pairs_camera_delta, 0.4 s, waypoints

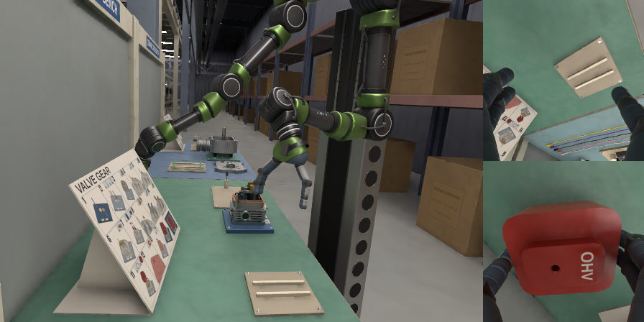R -403 133 1212, -6 98 19, 97 10 -22, 104, tips 0 -61 145, 12 61 147, -12 61 147. L 98 88 811, -23 97 6, 82 23 -52, 111, tips 0 65 146, 12 -63 147, -12 -63 147. Base. Camera 437, 6 -98 -19

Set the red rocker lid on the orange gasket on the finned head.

R: position x=+0 y=-1 z=+0 rotation rx=+0.5 ry=+0.0 rz=+0.1 grip=-22 thumb thumb_x=+0 thumb_y=+29 thumb_z=+0 index index_x=+0 index_y=-25 index_z=+1 middle middle_x=+0 middle_y=-23 middle_z=+1 | L: position x=+0 y=+0 z=+0 thumb thumb_x=+0 thumb_y=+0 thumb_z=+0 index index_x=+0 index_y=+0 index_z=+0 middle middle_x=+0 middle_y=+0 middle_z=+0 | base forward=+0 left=+0 turn_left=+0.0
